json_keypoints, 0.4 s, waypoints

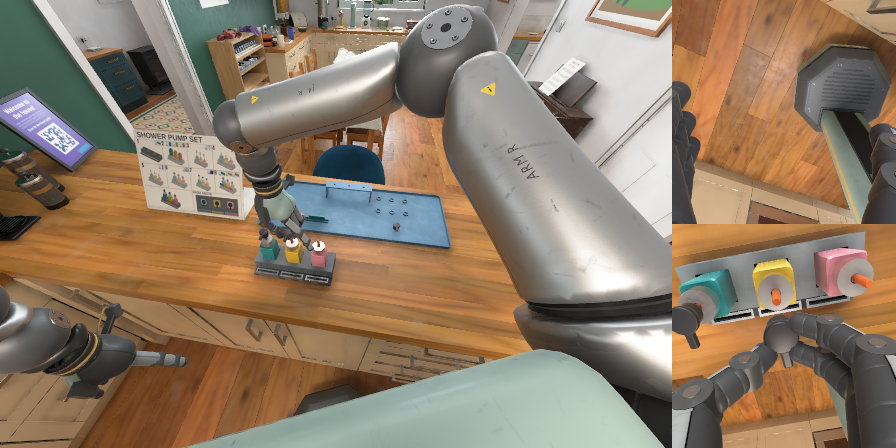R 524 36 1129, -4 -5 -100, -45 -89 6, 8, tips 0 -14 144, 23 13 146, 0 11 146, -23 78 145. L 299 362 1038, 0 0 -100, 0 -100 0, 126, tips 0 76 145, 23 -74 147, 0 -74 147, -23 -74 147. Base. Camera 131 -14 1589, 65 -15 -75, -22 -98 0
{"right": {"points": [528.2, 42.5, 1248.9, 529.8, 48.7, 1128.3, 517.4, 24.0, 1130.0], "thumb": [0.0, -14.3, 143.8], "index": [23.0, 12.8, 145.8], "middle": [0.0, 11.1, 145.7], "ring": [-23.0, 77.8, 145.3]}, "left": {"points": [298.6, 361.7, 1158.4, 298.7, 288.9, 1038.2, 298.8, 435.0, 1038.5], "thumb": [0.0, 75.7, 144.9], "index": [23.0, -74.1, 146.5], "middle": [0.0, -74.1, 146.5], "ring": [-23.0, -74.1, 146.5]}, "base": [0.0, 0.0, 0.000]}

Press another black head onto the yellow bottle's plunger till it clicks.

{"right": {"points": [529.0, 40.8, 1249.0, 528.9, 43.5, 1128.6, 520.0, 25.7, 1129.9], "thumb": [0.0, 10.0, 130.6], "index": [23.0, -8.9, 135.0], "middle": [0.0, -8.6, 136.6], "ring": [-23.0, 77.7, 145.4]}, "left": {"points": [298.7, 361.5, 1158.3, 298.8, 288.7, 1038.2, 298.8, 434.8, 1038.5]}, "base": [0.0, -0.3, 0.000]}
